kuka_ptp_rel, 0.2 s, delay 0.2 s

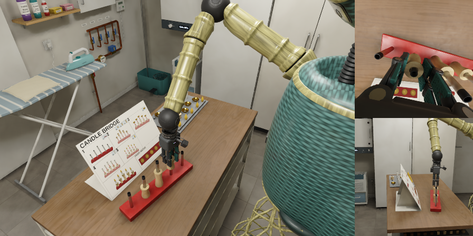R joints 119 5 43 116 -75 -41 104, 571 74 138, 0 -1 -100, 22 97 0, 33. Torso joints 803. Base. Camera 142 716 947, 42 -69 -60, -86 -51 -1

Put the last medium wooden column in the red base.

PTP_REL {A1 -0.90, A2 -0.85, A3 -1.04, A4 -0.57, A5 -0.98, A6 1.13, A7 0.77}
GRIP(23.5)
